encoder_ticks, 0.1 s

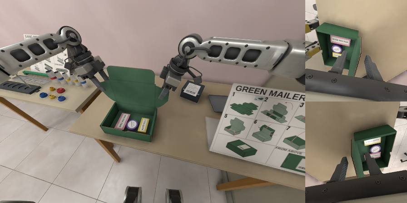R joints 96 28 -94 95 -79 69 -17, 465 -21 182, 5 34 -94, -99 15 0, 44. L joints 87 50 -81 79 -74 89 -69, 506 251 183, -5 -34 -94, 99 -14 0, 44. Torso joints 406. Base. Head 3 46. Camera 121 4 480, 70 4 -72, 5 -100 0
3139,2372,975,3125,1148,2832,1857,44,3036,2621,1124,2946,1201,3061,1261,44,406,0,0,2048,2081,2569

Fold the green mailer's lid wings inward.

3139,2372,975,3125,1148,2832,1857,4,3036,2621,1124,2946,1201,3061,1261,4,406,0,0,2048,2082,2568
